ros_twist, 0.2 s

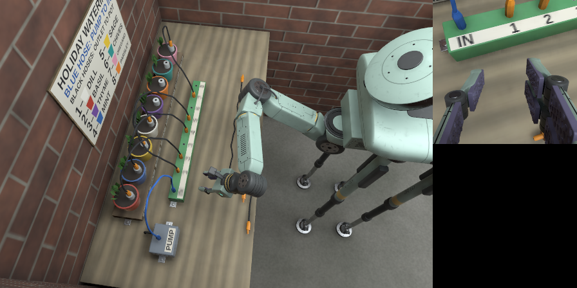R 689 256 94, 61 -22 -76, -31 -95 2, 46. Base. Camera 601 621 1131, 6 -45 -89, -99 -13 0

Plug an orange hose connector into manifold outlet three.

twist: {linear: {x: -0.046, y: -0.037, z: 0.001}, angular: {x: 0.21, y: 0.46, z: -0.52}}
gripper: {position: 0.046}
cmd_vel: {linear: {x: 0.000, y: 0.000}, angular: {z: 0.00}}
